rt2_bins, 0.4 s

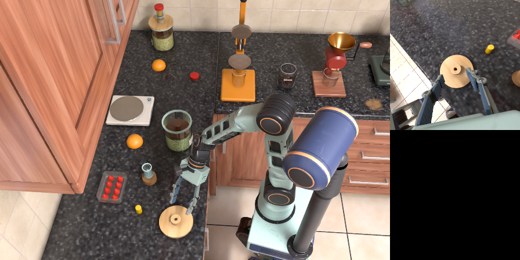R 370 90 101, 19 51 -84, 94 -35 0, 66. Base. Camera 66 735 1445, 21 -58 -78, -96 -29 -4

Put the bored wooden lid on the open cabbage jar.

0 132 136 115 128 128 128 133 128 128 128
